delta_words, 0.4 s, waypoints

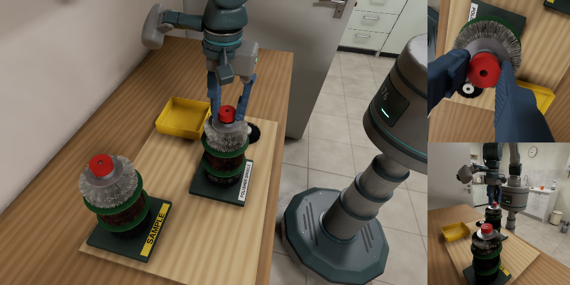R 16 338 402, -1 100 0, -97 -1 25, 34. Camera 1443, 1 74 67, 100 -1 0

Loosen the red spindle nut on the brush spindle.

R right 2 up 1 near 15 ccw 52 close 34
